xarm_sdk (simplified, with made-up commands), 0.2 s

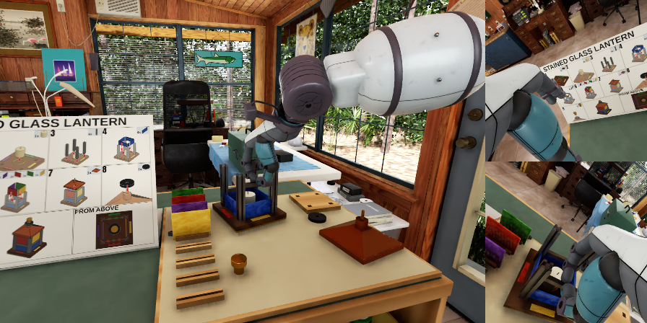R 757 -331 108, 6 -1 -100, 97 -25 7, 0, tips 24 46 133, 32 67 135, 9 56 78. L 739 171 348, 0 0 -100, -100 0 0, 119, tips 22 14 152, 30 -130 154, 6 -130 154. Base. Camera 319 20 311, 79 -55 -26, -57 -82 0
right.set_servo_cartesian([756.6, -331.2, 107.7, 176.3, -0.3, 75.7])
right.set_gripper_position(0)
right.move_thumb(24.2, 45.6, 133.4)
right.move_index(31.6, 66.6, 135.2)
right.move_middle(8.6, 56.1, 78.1)
left.set_servo_cartesian([739.3, 170.8, 348.0, 180.0, 0.0, -90.0])
left.set_gripper_position(850)
left.move_thumb(21.5, 13.6, 151.9)
left.move_index(29.9, -129.6, 153.6)
left.move_middle(5.8, -130.1, 154.5)
base.move(0.0, 0.0, 0.0)

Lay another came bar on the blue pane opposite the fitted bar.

right.set_servo_cartesian([757.5, -330.8, 82.7, 176.2, -0.3, 75.6])
right.move_thumb(26.8, 57.2, 127.6)
right.move_index(30.3, 56.3, 128.4)
right.move_middle(8.6, 56.2, 78.0)
left.set_servo_cartesian([739.5, 171.0, 347.6, 180.0, 0.0, -90.0])
base.move(0.0, -0.1, 0.0)
